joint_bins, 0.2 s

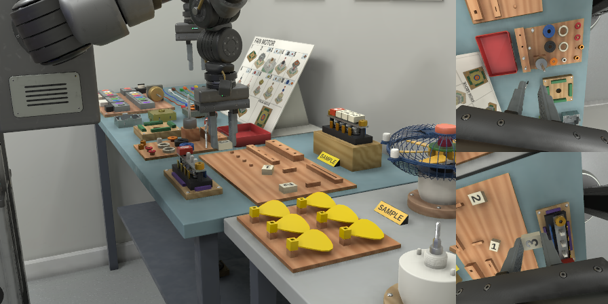R joints 110 6 -113 122 -62 6 111, 397 -67 959, 0 0 -100, -100 -4 0, 31. L joints 132 47 -126 119 -74 22 -131, 451 350 1073, 0 0 -100, -95 31 1, 24. Torso joints 747. Base. Camera 69 -1175 1274, 28 92 -28, 95 -30 -3

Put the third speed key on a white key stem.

125 117 132 148 127 115 154 0 128 128 128 127 128 128 128 55 128 128 128 128
